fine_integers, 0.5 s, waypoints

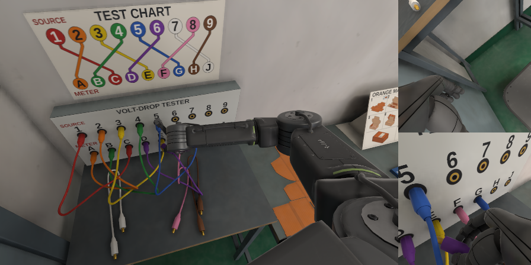R 559 -122 1025, 36 51 -78, 40 -84 -36, 15, tips 12 24 105, 20 51 105, 6 52 105, -8 34 49, -18 34 44. L 123 222 792, -34 6 -94, -94 4 34, 81, tips 13 10 103, 18 -89 104, 3 -90 105, -11 -90 102, -24 -88 86. Base. Head -26 47. Camera 124 -35 1574, 61 -30 -73, -43 -90 0
55854,-12226,102546,-25587,-4283,-6356,1510,1246,2395,10471,2026,5102,10535,607,5228,10549,-797,3373,4887,-1796,3363,4408,12346,22239,79248,20008,-21061,-4220,8060,1277,1036,10331,1774,-8922,10419,340,-8964,10527,-1054,-9011,10210,-2370,-8800,8566,0,0,0,-4488,8200

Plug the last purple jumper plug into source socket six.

55088,-13180,103564,-25448,-4121,-6403,63,1441,4211,9880,1858,4229,10258,531,4395,10202,-797,3473,4787,-1796,3463,4308,12354,22228,79256,20008,-21061,-4230,8060,1283,1036,10331,1776,-8922,10419,341,-8963,10528,-1056,-9013,10209,-2371,-8802,8565,-16,2,0,-4484,8196
